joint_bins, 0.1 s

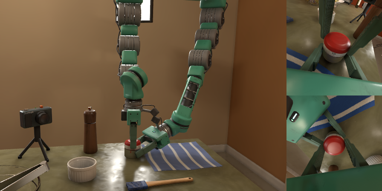R joints 7 11 7 81 42 -122 133, 489 -298 49, 0 0 -100, 99 -14 0, 60. L joints -38 44 -7 18 113 -38 69, 489 -300 17, 29 -88 -38, -95 -31 -1, 61. Torso joints 502. Camera 1419 -472 403, -96 22 -18, 22 98 2

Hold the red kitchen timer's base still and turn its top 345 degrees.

128 128 130 126 128 128 154 126 128 128 129 128 128 128 128 127 128
